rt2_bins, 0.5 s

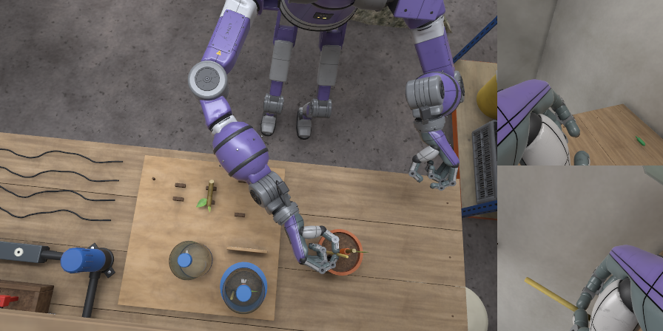R 743 44 1064, 18 98 7, 98 -18 -3, 0, tips 18 37 106, 19 53 108, 6 44 63, -10 42 56. L 558 249 1032, 77 -28 -57, -34 -94 0, 10, tips 17 -29 106, 18 -64 108, 6 -44 74, -10 -40 66. Base. Camera 772 -166 1859, -26 -1 -97, -10 100 1

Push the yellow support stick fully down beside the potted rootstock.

0 131 137 120 129 127 129 255 128 128 128 128 128 128 128 128 128 128 128 128 128 128 128 128 128 128 228 128 128 128 128 128 128 128 128 128 128 128 128 128 128 128
